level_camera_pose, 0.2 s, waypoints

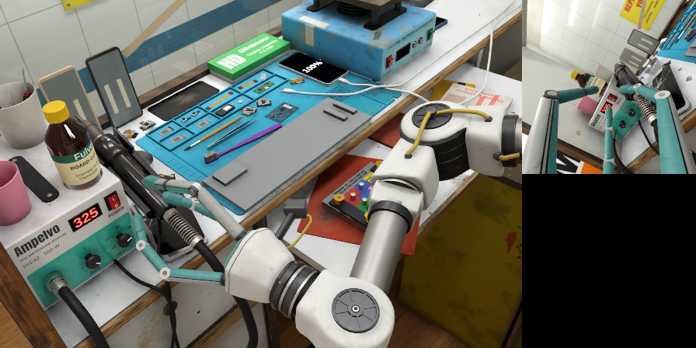R -173 435 463, -80 -11 59, -13 99 1, 47, tips 0 -30 199, 26 15 199, -26 15 199. Base. Camera 1339, -5 65 76, 100 8 0
R457609366420489559487599501047t500500500i500500500m500500500 B500500500

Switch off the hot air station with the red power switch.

R449609361410509543501599483047
